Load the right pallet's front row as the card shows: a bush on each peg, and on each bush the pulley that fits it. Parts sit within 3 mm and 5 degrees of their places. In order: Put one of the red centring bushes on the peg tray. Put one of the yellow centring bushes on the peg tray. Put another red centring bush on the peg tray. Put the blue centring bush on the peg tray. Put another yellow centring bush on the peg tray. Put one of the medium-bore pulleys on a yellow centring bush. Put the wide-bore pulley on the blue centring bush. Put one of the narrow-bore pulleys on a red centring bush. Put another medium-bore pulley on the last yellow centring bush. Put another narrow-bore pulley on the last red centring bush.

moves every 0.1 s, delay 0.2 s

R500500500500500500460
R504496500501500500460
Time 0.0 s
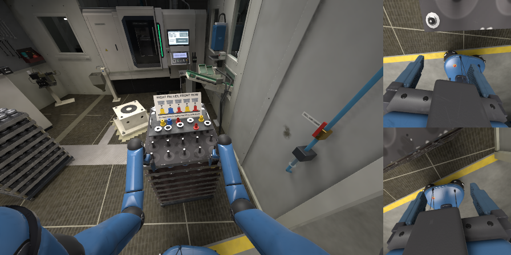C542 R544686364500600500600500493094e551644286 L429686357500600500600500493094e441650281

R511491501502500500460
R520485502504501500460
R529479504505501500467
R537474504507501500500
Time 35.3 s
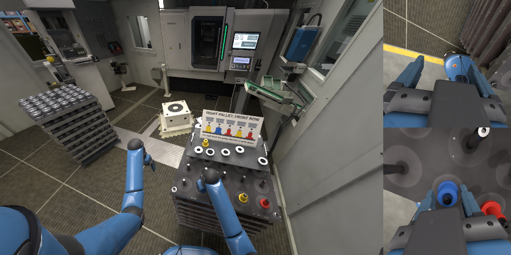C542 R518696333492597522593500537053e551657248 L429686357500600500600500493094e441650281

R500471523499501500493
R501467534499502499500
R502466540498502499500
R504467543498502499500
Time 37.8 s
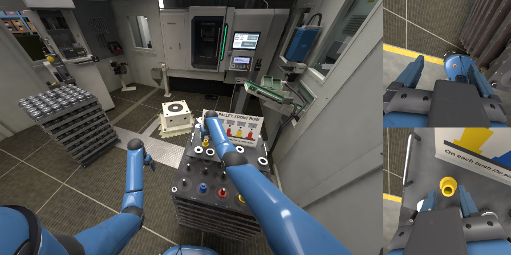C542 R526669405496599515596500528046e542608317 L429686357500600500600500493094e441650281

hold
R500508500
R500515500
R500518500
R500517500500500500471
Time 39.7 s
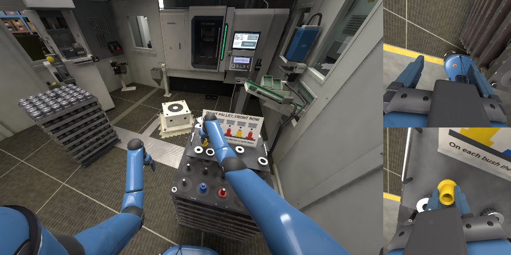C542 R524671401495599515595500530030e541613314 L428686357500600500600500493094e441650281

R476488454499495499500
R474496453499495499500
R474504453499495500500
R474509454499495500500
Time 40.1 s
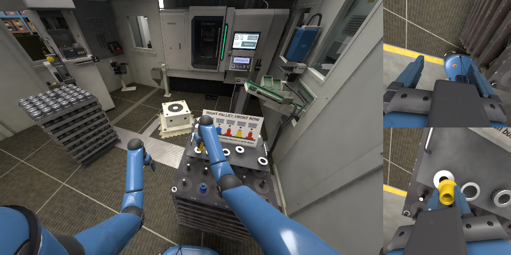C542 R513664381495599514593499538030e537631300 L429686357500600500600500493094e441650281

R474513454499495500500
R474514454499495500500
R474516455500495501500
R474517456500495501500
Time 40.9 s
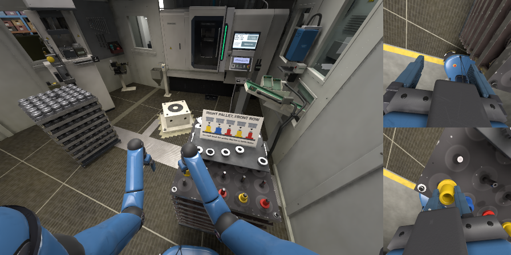C542 R492675344493599514586499550030e534648273 L429686357500600500600500493094e441650282

R495504492
hold
hold
R500500500
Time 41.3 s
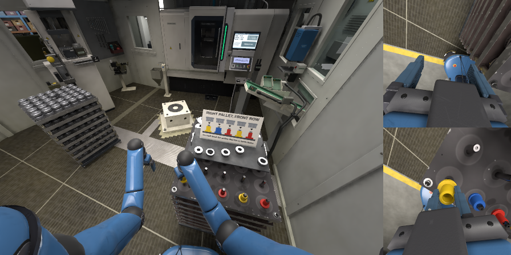C542 R489677340492599514586500552030e534650269 L429686357500600500600500493094e441650281

hold
R500503499
R500506499
R500509500
R500511500
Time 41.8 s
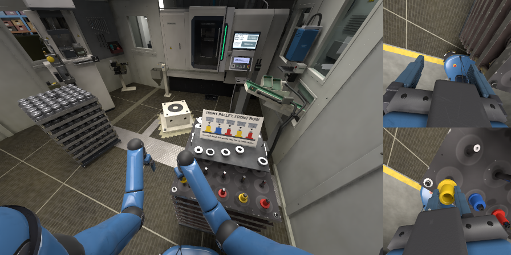C542 R489678339492599514586500552030e534650269 L429686357500600500600500493094e441650281

R500515500
R500520499
R500525499
R500527499
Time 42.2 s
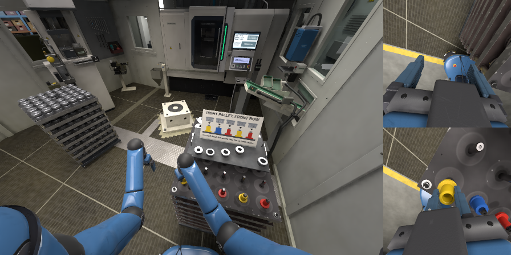C542 R489685340492599514586500552030e536651267 L429686357500600500600500493094e441650281

R500522499
R500515499500500500516
R500508499
hold
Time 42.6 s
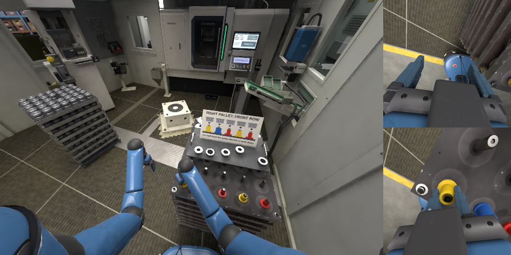C542 R489695339492599514586500552030e537652265 L429686357500600500600500493094e441650281

hold
hold
hold
hold
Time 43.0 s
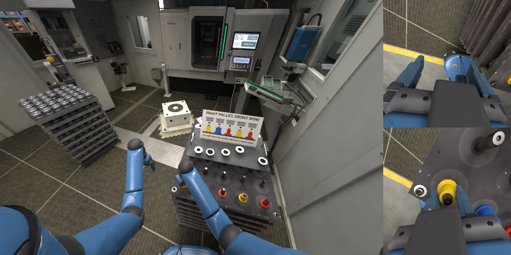C542 R489696339492599513586500552044e537652265 L429686357500600500600500493094e441650281

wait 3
R500499501
hold
R500499500
hold
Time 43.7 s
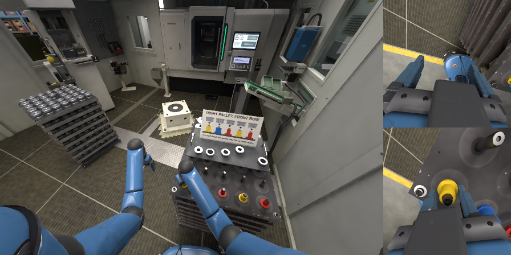C542 R489696340492599514586500552046e537652265 L429686357500600500600500493094e441650281

hold
R500491500500500500526
R501482500
R505472502500502500500
R510466505500504501500
R520466512501506501500
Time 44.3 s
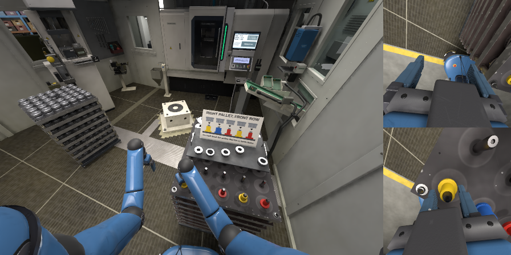C542 R489692340492599514586500552046e537651266 L429686357500600500600500493094e441650281

R529469519501507500500
R536474525501507500500
R540478529501507499500
R543482531501507499500
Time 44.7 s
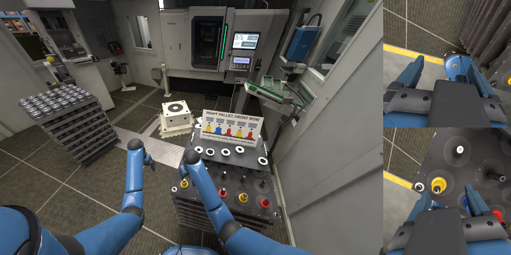C542 R499676346492598516590500543072e538650272 L429686357500600500600500493094e441650282

R544485530501506499500
R544487530501506499500
R544488529500506499500
R545491528499507500500
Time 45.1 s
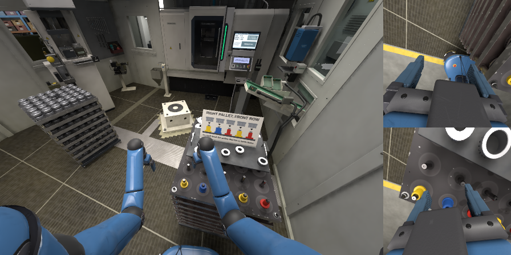C542 R518669359494598518594499534072e543646281 L429686357500600500600500493094e441650281

R546495528498507500500
R547499528498506499500
R546503526497506499500
R541505523497506499500
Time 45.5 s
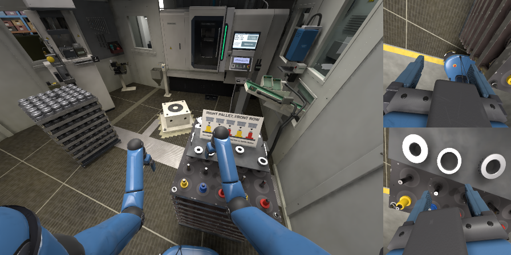C542 R536666370496599516597500526072e548642289 L429686357500600500600500493094e441650281

R535506520497505499500
R526505515498504499500
R518503509
R508501504500501500500
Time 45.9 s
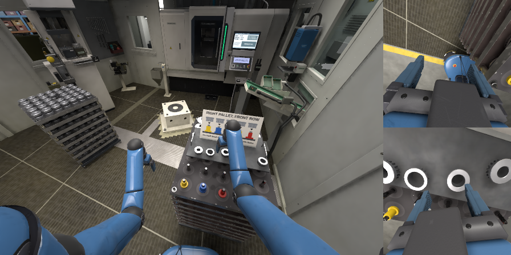C542 R555668381498599511599500517072e556634299 L428686357500600500600500493094e441650281

R502500501
hold
hold
hold
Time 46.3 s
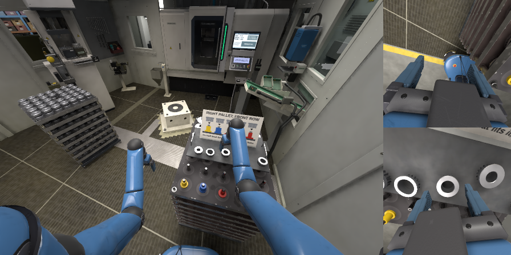C542 R559669383498599510599500515072e557633300 L429686357500600500600500493094e441650281

R500510499
R500521499
R500525499
R500522500500500500471
R500515500
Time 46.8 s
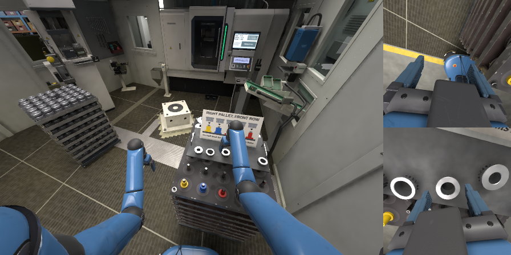C542 R559675383498599510599500515072e557634299 L429686357500600500600500493094e441650281

R500507500
hold
hold
hold
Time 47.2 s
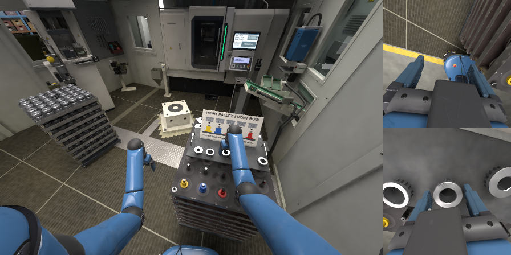C542 R559680383498599510599500515061e557635298 L429686357500600500600500493094e441650281

hold
hold
R498495496500499500500
R494490490500498500500
R486488481501496500500
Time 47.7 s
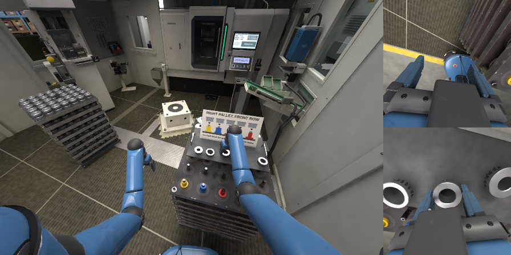C542 R558680382498599510599500516057e557635298 L429686357500600500600500493094e441650281

R478488473501495500500
R469490467501494500500
R462491466501493500500
R456494468501492500500
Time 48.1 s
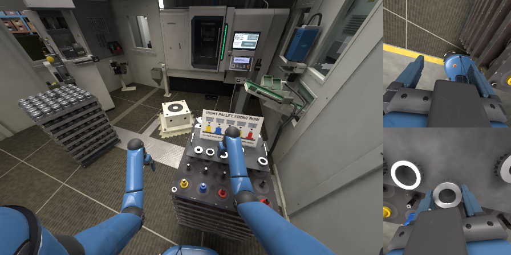C542 R549675372498599512597500523057e553642289 L428686357500600500600500493094e441650281

R453497471501492500500
R451500474501493501500
R450502476501493501500
R450503476500493500500
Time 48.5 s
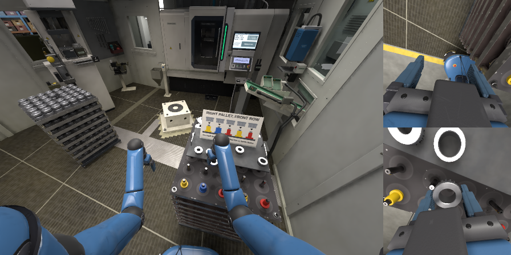C542 R529674359496599514594499534057e546648279 L429686357500600500600500493094e441650281

R450504476499493500500
R450505476498493500500
R452506476498493500500
R457508478498494500500
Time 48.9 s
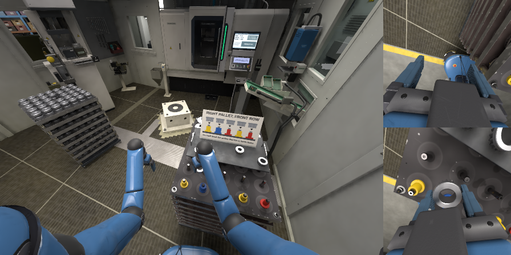C542 R507676349495599512590499544057e539649274 L429686357500600500600500493094e441650281

R464509481498495500500
R473507486499496500500
R482505491499497501500
R492502496
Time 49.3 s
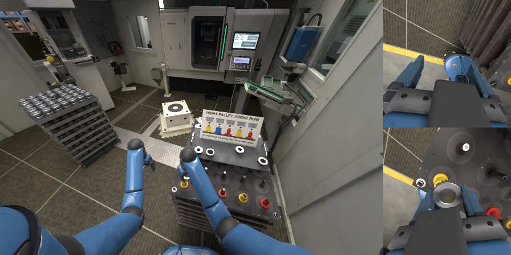C542 R491679341495599510586499551057e534649271 L429686357500600500600500493094e442650281

R498500499
hold
hold
R500507499
R500514499
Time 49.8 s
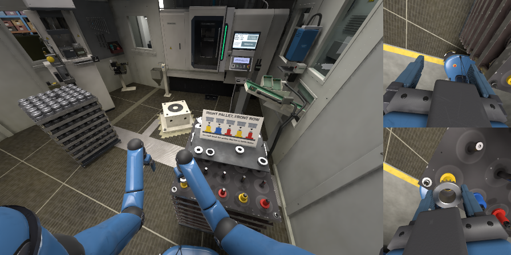C542 R489680339494599509586500552057e533649271 L429686357500600500600500493094e441650281

R501518499
R501520500
R501521500
R500521500
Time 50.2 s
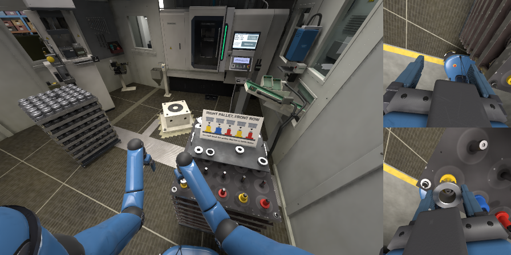C542 R489687339494599509586500552057e535650269 L429686357500600500600500493094e441650281

R500518500
R500514499500500499516
R500507499
hold
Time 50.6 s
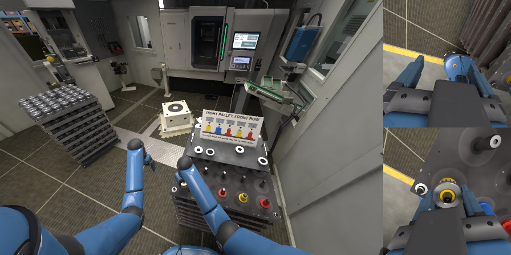C542 R489695339495599509586500552057e535650268 L429686357500600500600500493094e441650281

hold
hold
hold
R500491500
R502482502
